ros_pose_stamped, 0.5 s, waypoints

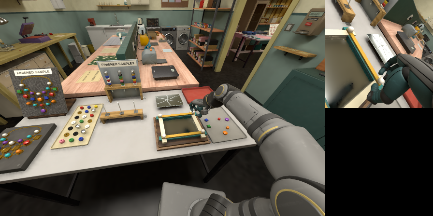R 463 56 115, 0 0 -100, 82 57 0, 14, tips 14 20 90, 14 58 91, 6 37 62. Base. Head 8 42. Camera 39 169 528, 73 10 -68, 14 -99 0
pose: {position: {x: 0.4630, y: 0.0563, z: 0.1148}, orientation: {x: -0.461, y: -0.887, z: 0.002, w: 0.000}}
gripper: {position: 0.0141}
thumb: {thumb_x: 0.0138, thumb_y: 0.0204, thumb_z: 0.0901}
index: {index_x: 0.0142, index_y: 0.0576, index_z: 0.0915}
middle: {middle_x: 0.0057, middle_y: 0.0367, middle_z: 0.0621}
base: {forward: 0.0000, left: 0.0000, turn_left: 0.000}
head: {pan: 0.140, tilt: 0.731}

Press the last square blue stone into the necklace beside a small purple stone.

pose: {position: {x: 0.4625, y: 0.0562, z: 0.1150}, orientation: {x: -0.461, y: -0.887, z: 0.003, w: 0.000}}
thumb: {thumb_x: 0.0138, thumb_y: 0.0197, thumb_z: 0.0904}
index: {index_x: 0.0145, index_y: 0.0583, index_z: 0.0914}
middle: {middle_x: 0.0057, middle_y: 0.0365, middle_z: 0.0617}
base: {forward: -0.0075, left: -0.0408, turn_left: -0.064}
